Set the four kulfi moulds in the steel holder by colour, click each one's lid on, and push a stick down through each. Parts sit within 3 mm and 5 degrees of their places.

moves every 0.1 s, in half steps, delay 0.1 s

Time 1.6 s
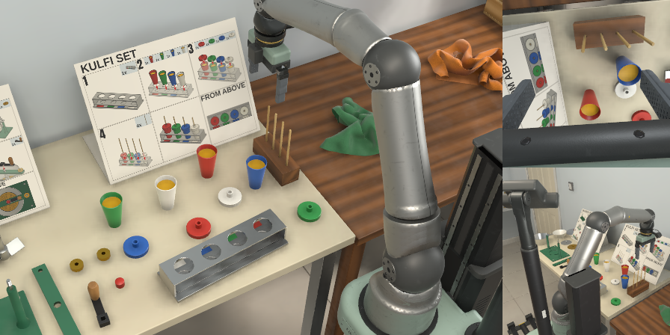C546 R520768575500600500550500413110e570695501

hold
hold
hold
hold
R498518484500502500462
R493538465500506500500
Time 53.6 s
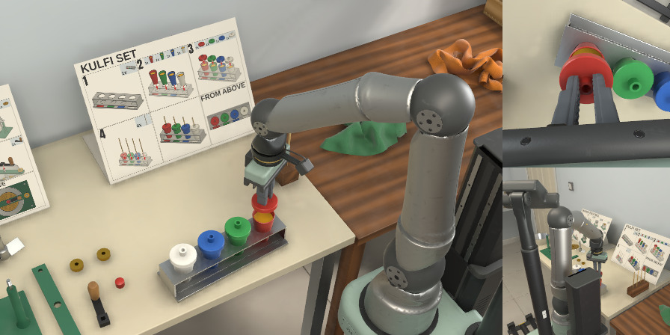C546 R519790506500600500450500414013e583683463

hold
R499516498
R499534498
R498540501499500502500
R500536500
R500526500500500500500
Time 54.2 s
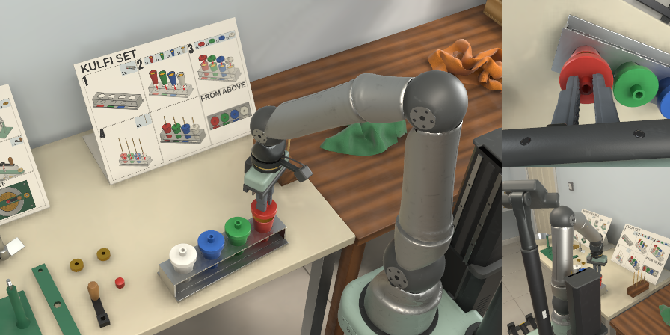C546 R519796506500600500450500414013e580684466

R500518500
R500516500
R500516500
R500514500
R500516500
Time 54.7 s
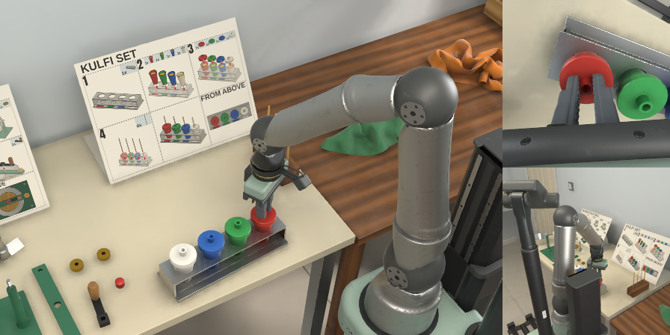C546 R519801506500600500450500414013e577684468

hold
hold
R501508498
R501502498500500500517
hold
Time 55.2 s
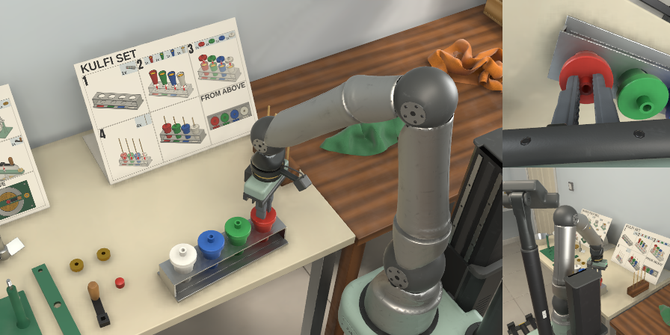C546 R519801506499600500450500414013e577684468

R500500500
hold
R498496501
R500484500
R501468504
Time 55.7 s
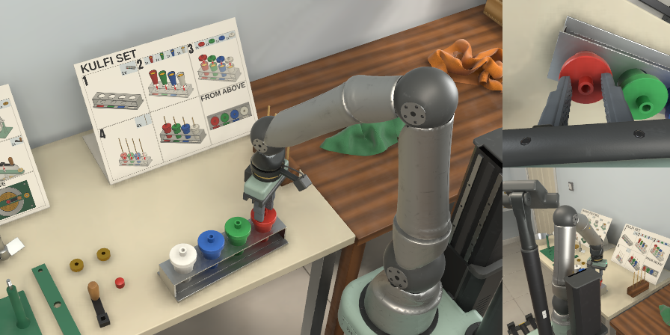C546 R519801506500600500450500414030e577684468

R507452521
R513444544499500498500
R520448567
R524458583500500500492
R526468590
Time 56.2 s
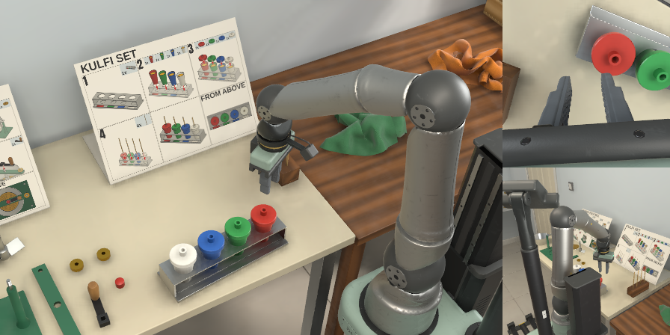C546 R522788517500600500450500414030e581683466

R528474592
R528480594
R528484594e487508547
R528490592
R526496586
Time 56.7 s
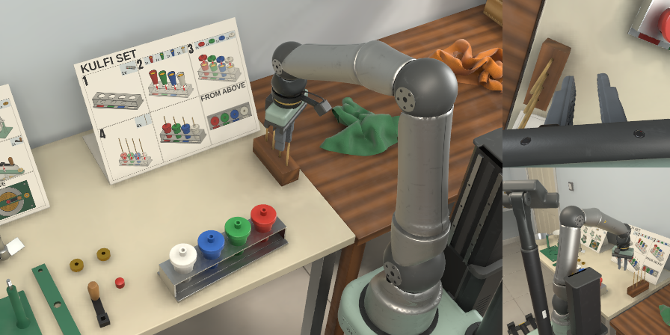C546 R530781543500600500450500414022e579685475

R519504565
R513510542
R505508519
hold
R500500500
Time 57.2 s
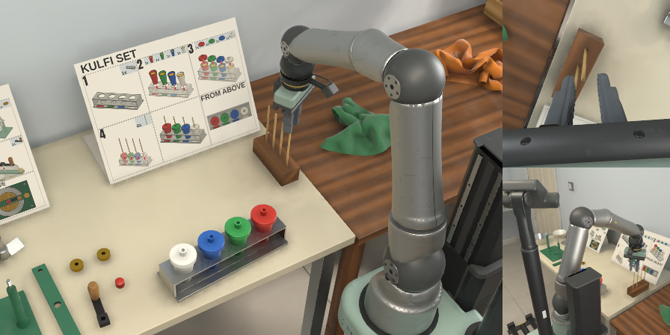C546 R534783556500600500450500414022e576687484

hold
R500502500
R498518501
R496536501
R498536501
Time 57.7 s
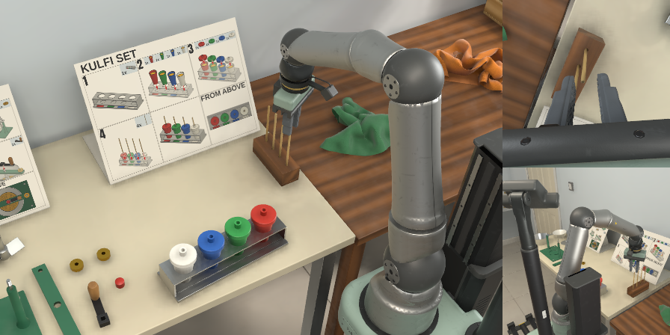C546 R534785556500600500450500414022e576688485

R500526500
R500514500
hold
R502500499
R502500499500500500478
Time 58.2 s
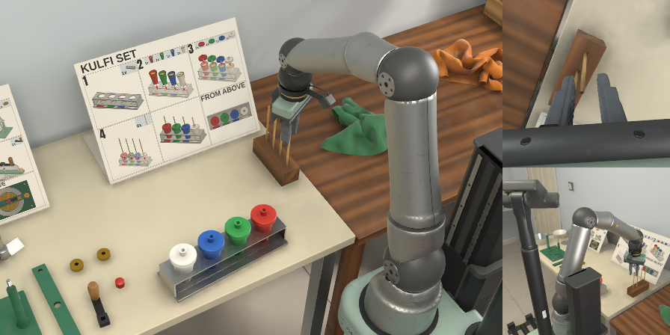C546 R534790556500600500450500414022e574689487

hold
hold
hold
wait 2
R500484500
R500466500
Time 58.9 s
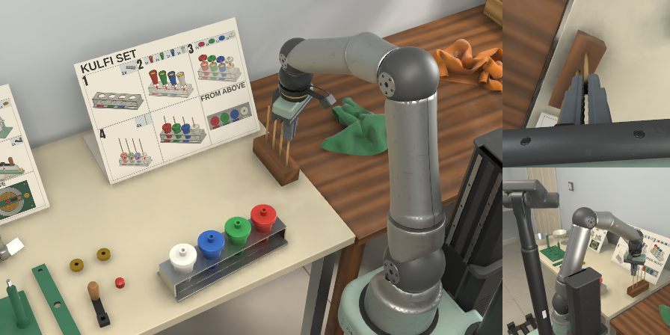C546 R534790556500600500450500414004e574688487

R500450500
R497442497
R490442470
R482446439
R477452419
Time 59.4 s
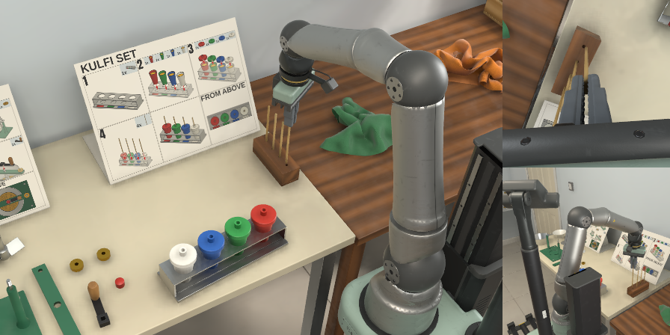C546 R533777553500600500450500414004e577686481

R476458415
R475464413
R475466411498500499500
R473468410
R473472410
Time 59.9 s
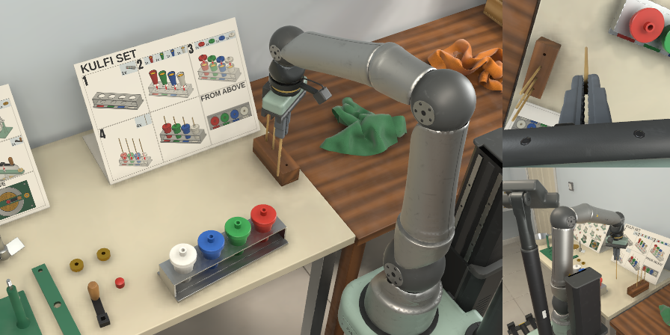C546 R526766530500600500450500414004e584683465

R475476411
R477482419
R482496440
R489508466
R496510485
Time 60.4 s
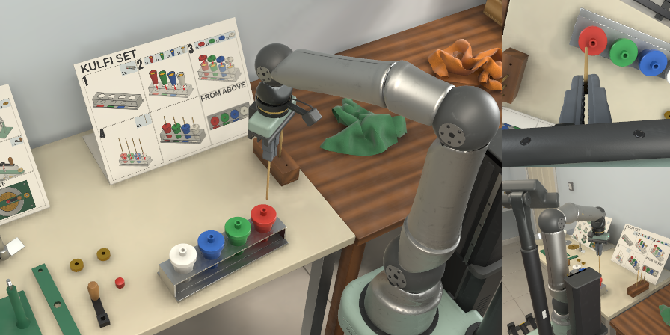C546 R520760508501600500450500414004e590683455

hold
R500500500
hold
hold
R498510501502500501500
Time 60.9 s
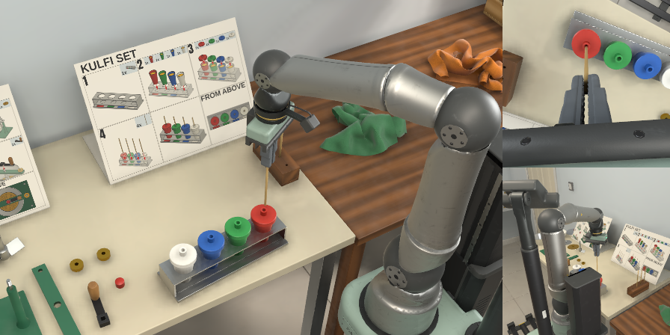C546 R519762506501600499450500414004e591683455

R499520502
R498522501
R500524500501500502500
R500534500
R500546500
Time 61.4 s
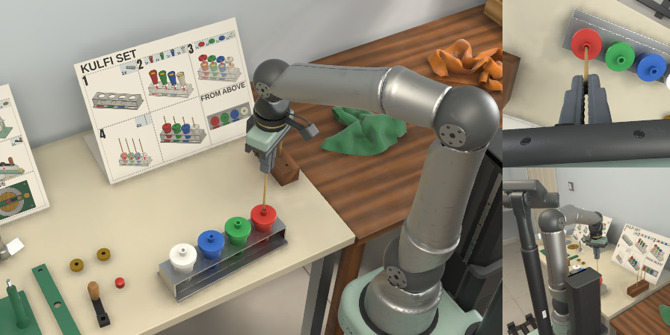C546 R519767506499600501449500414004e590683455

R500560500
R500570500
R500566500
R500556500
R502540499
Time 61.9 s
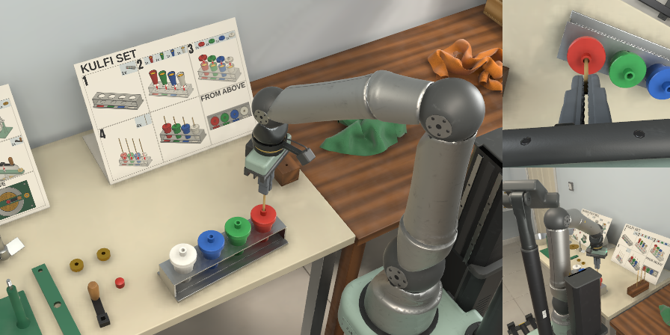C546 R519784506499600501450500414004e586683460

R501526502
R500512500
R500504500
hold
hold
R500500500500500500516
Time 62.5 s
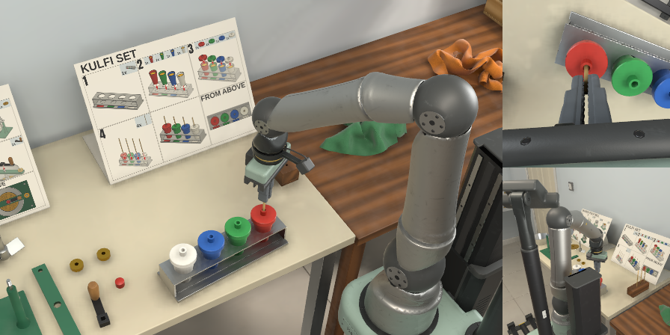C546 R519789506499600501450500414004e583683462

R500496500
R500478500499500498500
R501458504497500497500
R506442523
R511436549
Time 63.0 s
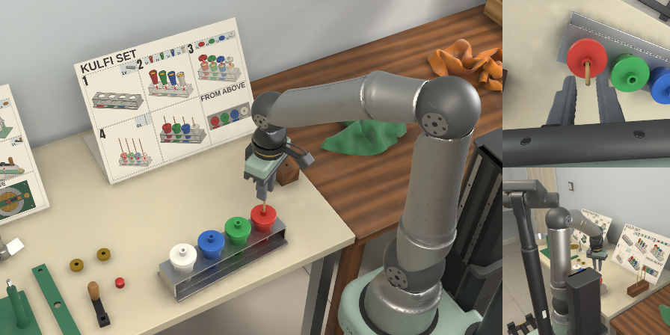C546 R519784506500600500450500414020e585683461

R514450577
R517472599500500500503
R520488608
R520498608
R520508608e473512565
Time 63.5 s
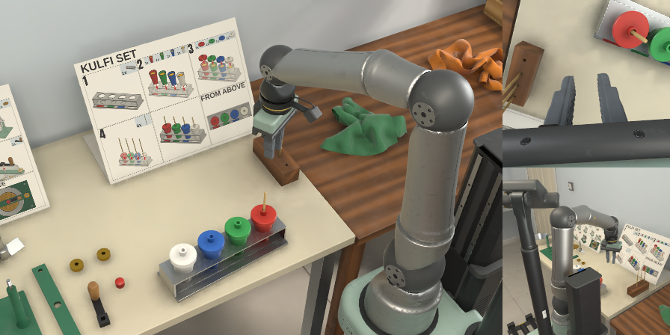C546 R523773528500600499450500414023e582683467

R520516608
R521522606
R517530597
R512534569
R509532541
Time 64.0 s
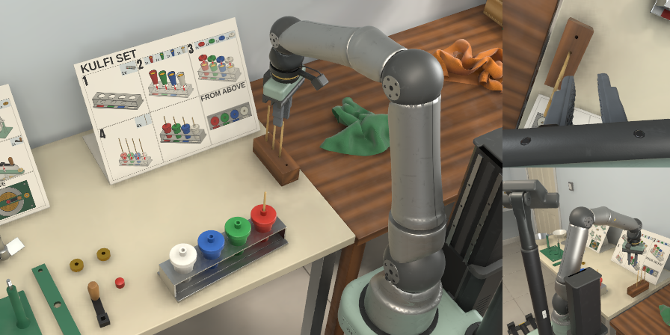C546 R529778557500600499450499414023e575688486

R503518518
R502506506
hold
hold
R498520499
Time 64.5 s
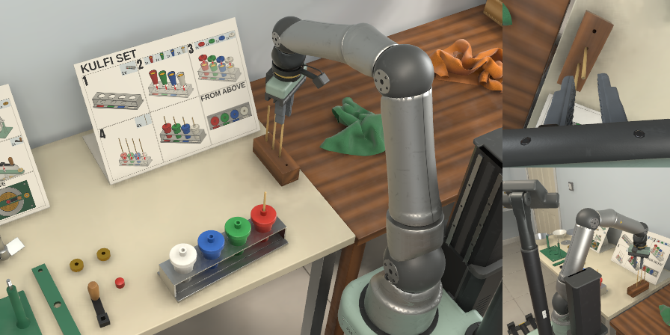C546 R530782563500600500450500414023e573690491

R498540499502500499500
R498540501
R500528500
hold
R500504500
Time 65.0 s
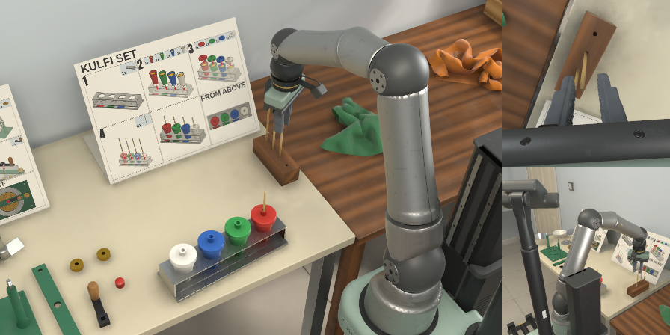C546 R530790563500600500450501414023e571691493

hold
R500500500500500500477
hold
hold
hold
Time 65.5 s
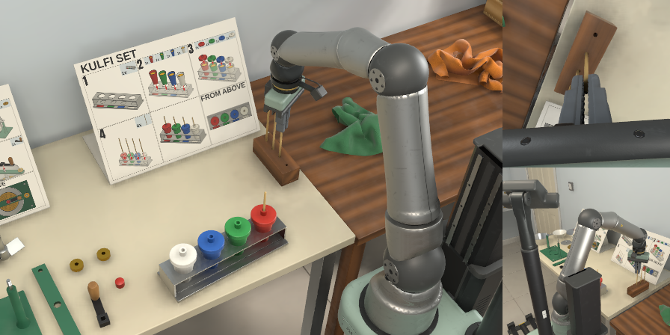C546 R530790563500600501450501414004e571691493

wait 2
R500484500498500501500
R500466500
R500450500
R498444494
R487444464
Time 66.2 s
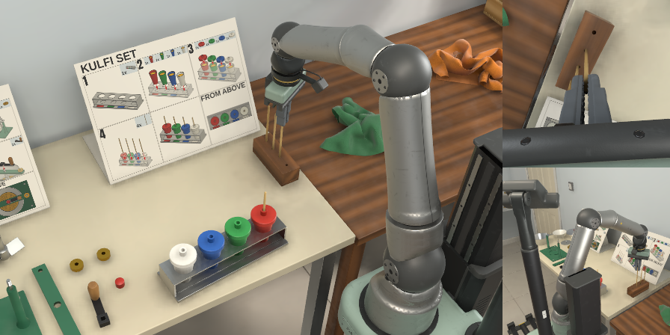C546 R530784563500600500450500414004e572690491

R474450430
R468458409
R465464406
R465468404
R465470404
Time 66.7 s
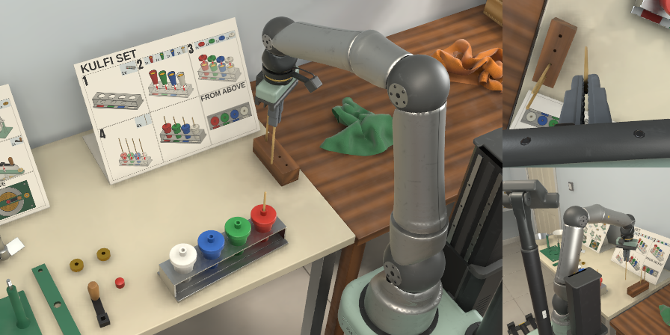C546 R523771544500600500450500414004e577685477

R464472402
R464474402
R464476402501500502500
R465476404
R465480404
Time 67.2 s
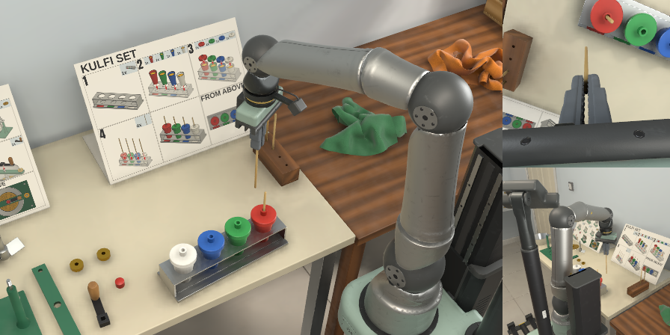C546 R513763518500600501450500414004e583683463

R466486410
R474498432
R485510458
R493510481
hold
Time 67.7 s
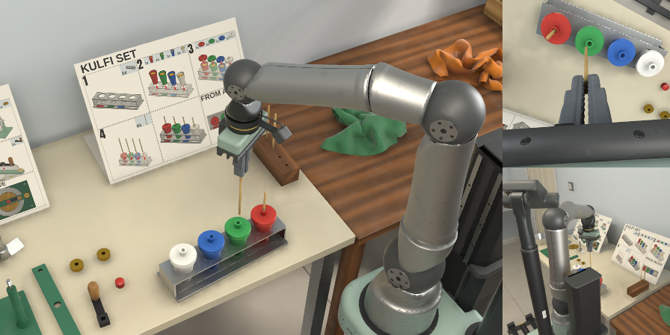C546 R505761497500600501450500414004e586683459

hold
hold
R499510502
R499522502
R499524502
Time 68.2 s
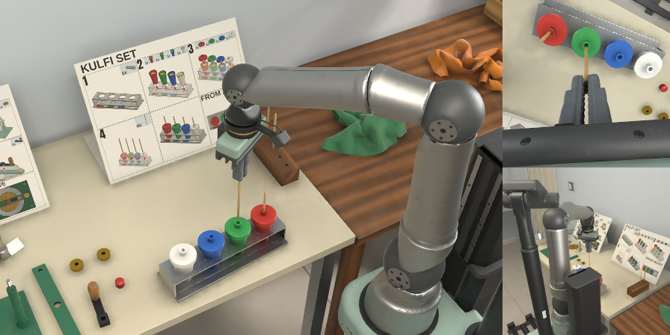C546 R505763497499600500450500414004e585683459

R498524501
R500534500
R500546500
R500558500
R500570500
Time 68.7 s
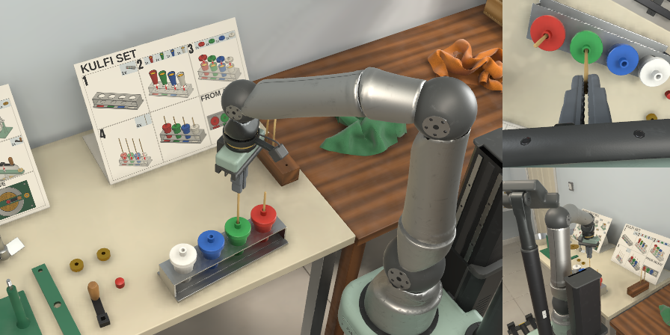C546 R505773497500600500450500414004e583683461

R500568500
R500556500501500502500
R500540500
R500526500
R500514500
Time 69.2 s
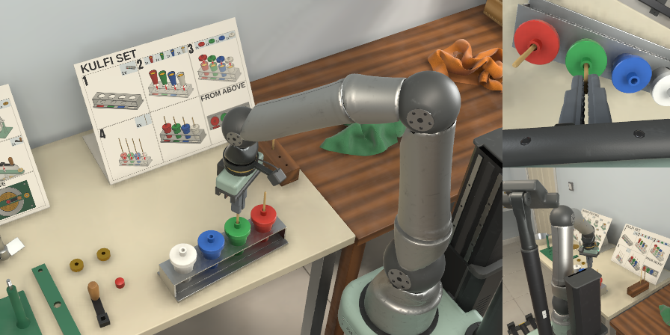C546 R505788497499600500450500414004e578684465

hold
hold
R500500500500500500516
R500496500
R500478500499500498500
R501458502499500496500
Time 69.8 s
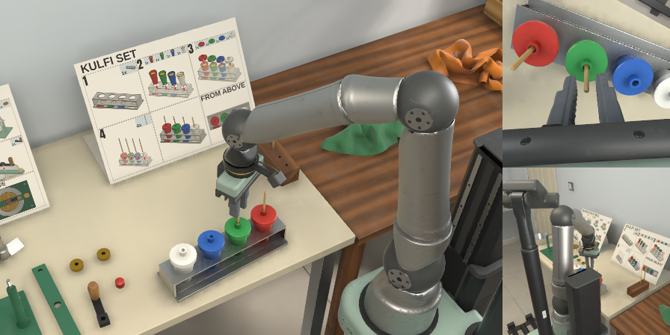C546 R505789497499600501449500414020e577684465

R507442519
R511434541
R519446565
R525466587500500500503
R528484598
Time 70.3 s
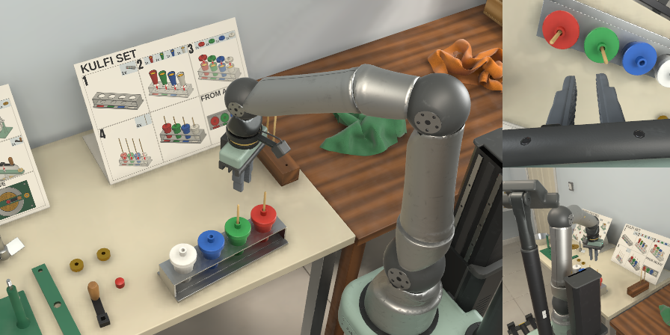C546 R507774505500600500450500414020e581683464

R528494598
R528500598
R528506600e484508550
R528510600
R530514600500500500500
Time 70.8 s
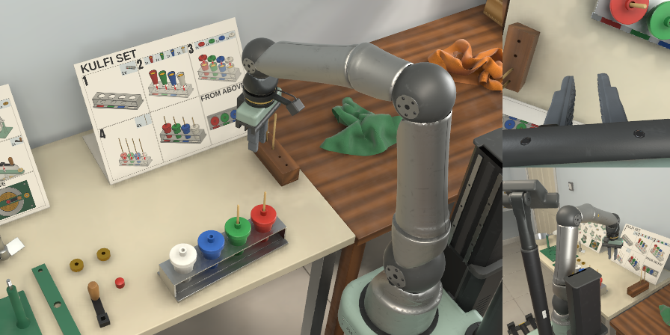C546 R515773532500600500450500414023e577685473

R527518596
R527520596
R527524594
R523526587
R517526566
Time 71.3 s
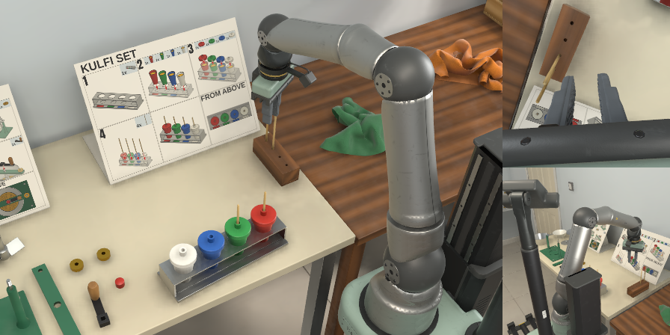C546 R523778559500600499450499414023e572690489

R512522540
R507512519
hold
hold
hold
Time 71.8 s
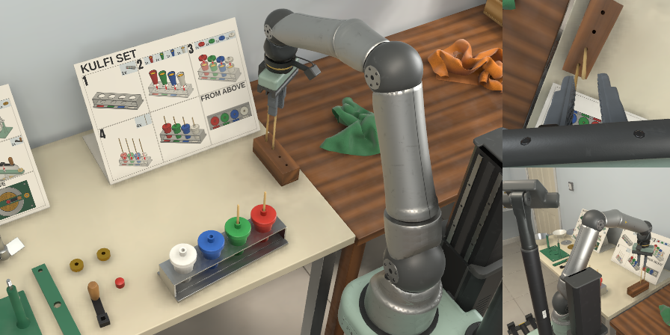C546 R526782569500600499450500414023e570693497

hold
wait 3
R498522501
R498542501
R499540502
R500528500
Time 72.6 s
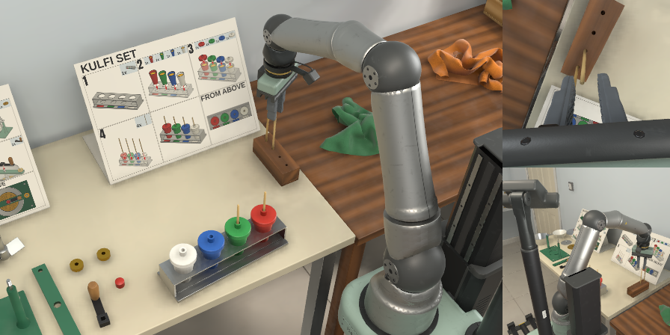C546 R525787569500600500450500414023e569694498

R500516500
hold
hold
R500500500502500501477
hold
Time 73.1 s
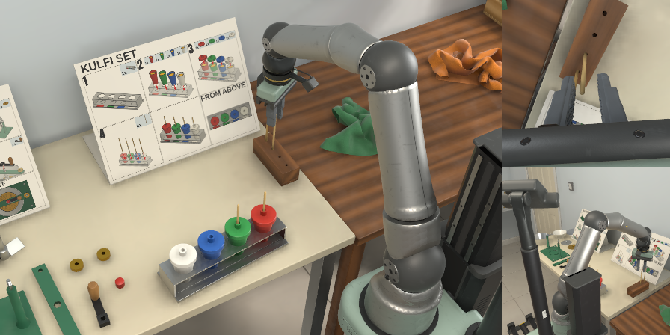C546 R526791569500600500450500414023e568695499

R500498500500500500500
R500500500
hold
hold
hold
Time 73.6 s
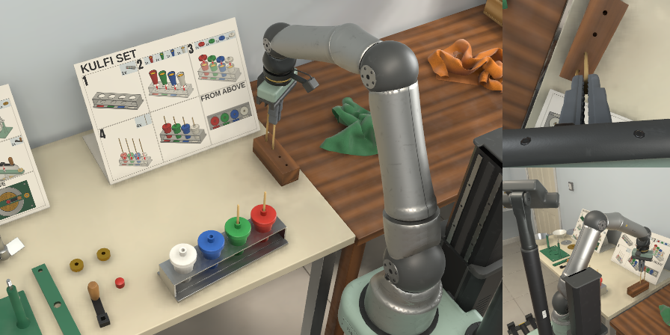C546 R525791569500600500450500414004e569694499

R500482500
R500464500
R500450500
R497444495498500501500
R485446465
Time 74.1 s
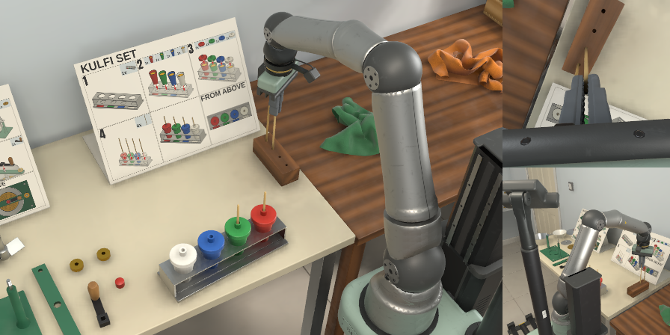C546 R525782569500600500450500414004e570693497

R472456433
R465466414
R464470410
R464474408
R462476409
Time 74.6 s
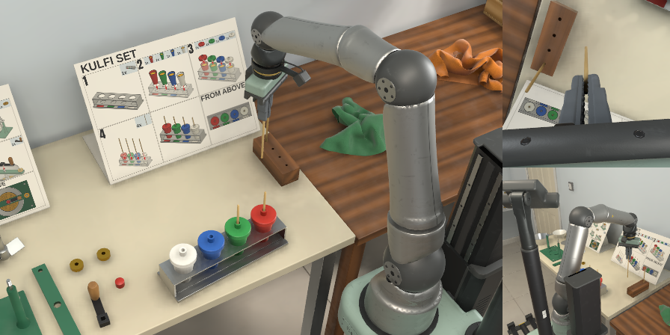C546 R517771549500600500450500414004e572688484

R462476409
R464478408
R464478408
R462480409499500498500
R462482409
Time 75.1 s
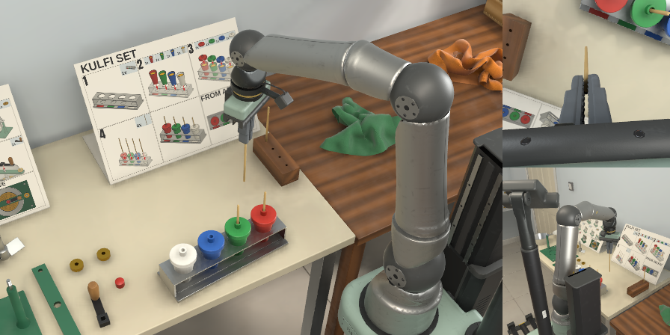C546 R507765524500600500450500414004e576685471

R462482409
R461482407
R461484407
R462488411
R466492416
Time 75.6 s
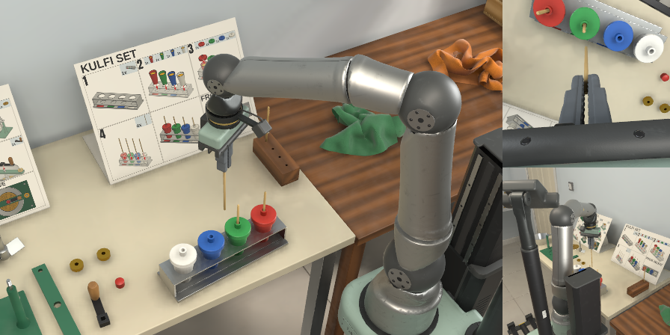C546 R496760498501600500450501414004e578684465

R476502438
R484512463
R492510486498500501500
hold
hold
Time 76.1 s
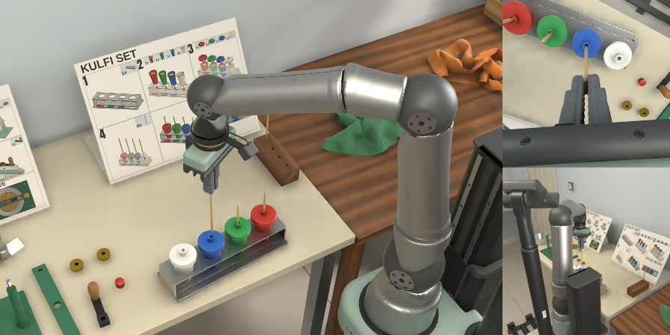C546 R491761486501600499450500414004e576684464

R500500500
R500502500
R500512500
R500524500
R500526500
R500524500
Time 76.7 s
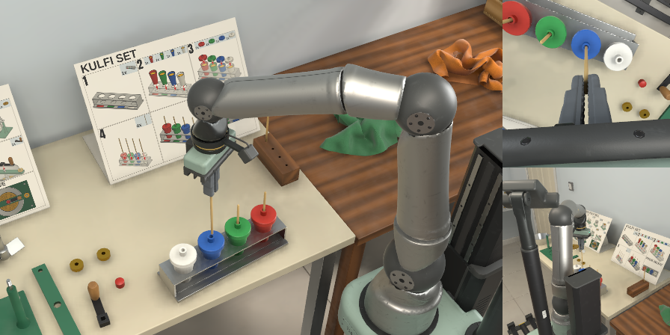C546 R491764486501600499450500414004e576684464

R500532500
R500546500
R500562500e486504516
R500570500e481506522
R500566500
